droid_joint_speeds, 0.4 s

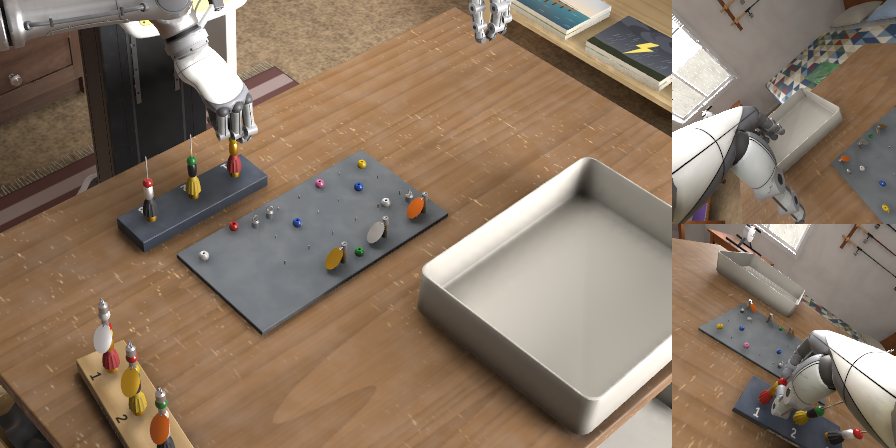R joints 87 73 -66 126 -108 73 -109, 519 -149 103, 1 7 -100, 99 14 3, 3, tips 17 37 122, 19 65 124, 7 47 74, -10 44 66. L joints 99 54 -56 100 77 -98 65, 678 135 323, 0 0 -100, -100 0 0, 104, tips 9 10 133, 25 -112 135, 6 -113 135, -11 -113 131. Torso joints 571. Camera 1686 -809 1203, -58 43 -69, 56 83 5

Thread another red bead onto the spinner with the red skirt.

[0.00, 0.00, 0.00, 0.00, 0.00, 0.00, 0.00, 0.95, 0.000, -0.009, -0.001, 0.000, 0.008, 0.001, 0.000, 0.000, 0.000, 0.000, 0.000, 0.000, 0.00, 0.00, 0.00, 0.00, 0.00, 0.00, 0.00, 0.00, 0.000, 0.000, 0.000, 0.000, 0.000, 0.000, 0.000, 0.000, 0.000, 0.000, 0.000, 0.000, 0.000]
